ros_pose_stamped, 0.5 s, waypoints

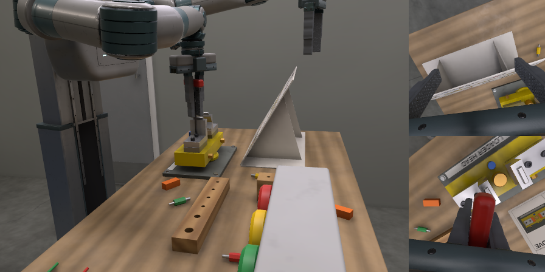R 427 -31 177, 0 0 -100, 50 87 0, 17. L 706 219 339, 0 0 -100, 0 -100 0, 128. Base. Camera 915 -899 387, -45 85 -27, 89 46 -4
right_pose: {position: {x: 0.4269, y: -0.0314, z: 0.1771}, orientation: {x: -0.256, y: -0.967, z: 0.000, w: 0.002}}
right_gripper: {position: 0.0172}
left_pose: {position: {x: 0.7063, y: 0.2185, z: 0.3389}, orientation: {x: -1.000, y: 0.000, z: 0.001, w: 0.000}}
left_gripper: {position: 0.1280}
base: {forward: 0.0000, left: 0.0000, turn_left: 0.000}

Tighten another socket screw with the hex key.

right_pose: {position: {x: 0.4267, y: -0.0314, z: 0.1774}, orientation: {x: -0.424, y: -0.906, z: 0.000, w: 0.002}}
right_gripper: {position: 0.0000}
left_pose: {position: {x: 0.7063, y: 0.2187, z: 0.3387}, orientation: {x: -1.000, y: 0.000, z: 0.001, w: 0.001}}
base: {forward: 0.0001, left: 0.0000, turn_left: 0.000}
